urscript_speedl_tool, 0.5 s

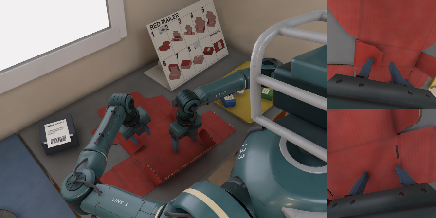R 70 821 673, 0 100 0, 79 0 62, 76. L -86 800 685, 23 96 18, 76 -29 58, 46. Base. Camera 836, -1 69 72, 100 1 0

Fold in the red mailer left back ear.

speedl(in_tool([0.000, 0.000, 0.000, 0.00, 0.00, 0.00]), a=5) # right
rq_move(78) # right
speedl(in_tool([0.014, -0.085, -0.057, 0.41, -0.09, 0.00]), a=5) # left
rq_move(227) # left
set_base([0.000, 0.000, 0.000])
